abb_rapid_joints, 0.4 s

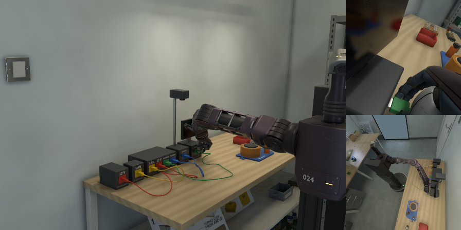R joints -40 99 -107 59 -137 -29 65, -181 -730 45, 2 -33 -94, -100 -3 -1, 13, tips 6 28 102, 20 53 106, 6 55 106, -8 36 47, -19 35 43. Torso joints 573. Base. Camera 1111 382 574, -69 -70 -20, -71 70 1
MoveAbsJ [-39.9,98.6,-107.3,59.4,-137.4,-28.9,64.9], vmax, fine, tool0;
g_MoveTo 13.0;
Set_thumb [5.6,28.0,102.5];
Set_index [19.8,52.5,105.8];
Set_middle [5.7,54.7,106.2];
Set_ring [-8.2,35.8,47.1];
Set_little [-18.8,35.0,42.5];
Set_torso [572.6];
Set_base [0.0,0.0,0.0];

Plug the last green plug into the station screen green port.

MoveAbsJ [-41.2,98.6,-104.6,56.9,-140.7,-29.4,68.3], vmax, fine, tool0;
g_MoveTo 0.5;
Set_thumb [20.7,73.3,68.4];
Set_index [14.5,21.7,88.5];
Set_middle [3.0,24.8,88.1];
Set_ring [-8.4,35.2,47.6];
Set_little [-18.6,35.0,42.4];
Set_base [0.0,0.1,0.0];
